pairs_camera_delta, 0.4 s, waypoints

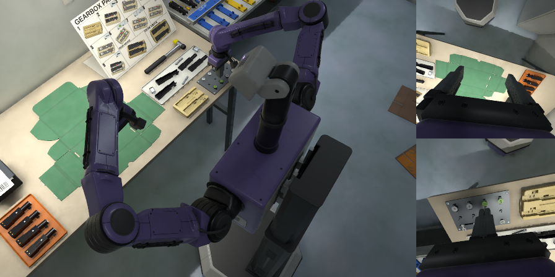R 47 -275 1551, 0 50 87, -66 65 -38, 1. L -258 -4 1103, 0 50 86, -57 71 -41, 94. Base. Camera 1260, 0 -50 -86

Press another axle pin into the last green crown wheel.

R: position x=+2 y=+2 z=+1 rotation rx=-0.3 ry=+0.2 rz=+0.0 grip=-1 | L: position x=-1 y=+0 z=+0 | base forward=+0 left=+0 turn_left=+0.0
